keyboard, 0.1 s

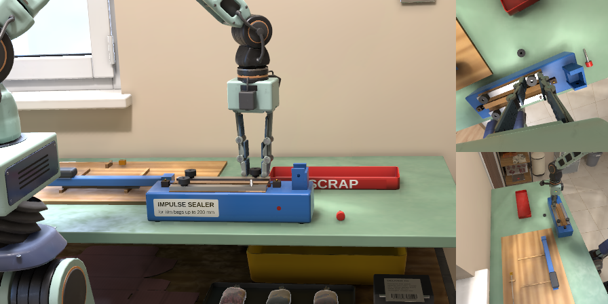R 38 402 1539, -1 100 1, 95 1 -32, 30. Base. Camera 504, -1 23 97, 100 5 0

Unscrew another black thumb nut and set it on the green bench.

> w1 e3
